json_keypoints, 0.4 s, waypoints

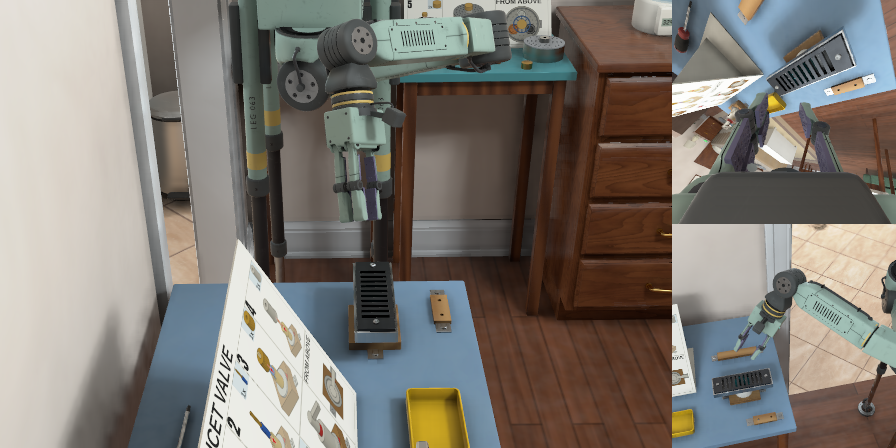R 736 121 1024, 51 12 -85, -74 57 -36, 40. Base. Camera 1890 156 1674, -86 -6 -51, -6 100 -1
{"arm": {"points": [674.8, 106.7, 1126.3, 758.1, 103.7, 1034.9, 714.1, 137.9, 1013.2]}, "base": [0.0, 0.0, 0.000]}

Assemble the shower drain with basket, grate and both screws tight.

{"arm": {"points": [671.2, 106.2, 1127.0, 755.2, 103.7, 1036.3, 710.7, 136.8, 1013.9]}, "base": [-0.1, -0.1, 0.000]}
